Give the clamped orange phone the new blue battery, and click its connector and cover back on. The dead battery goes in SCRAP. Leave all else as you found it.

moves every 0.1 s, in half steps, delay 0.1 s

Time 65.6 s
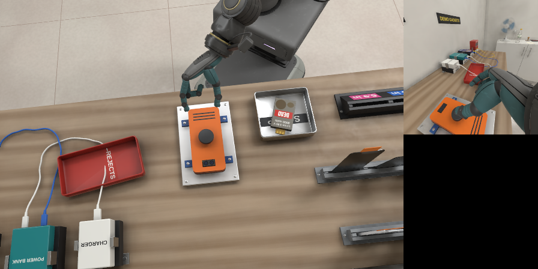C569 R491660328510569428401500486036t513506604i513573605m505536562e541599433

hold
hold
hold
hold
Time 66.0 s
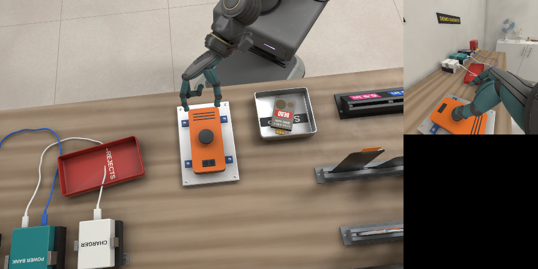C569 R491660328510569428401500486036t513506604i513573605m505536562e541599433

done
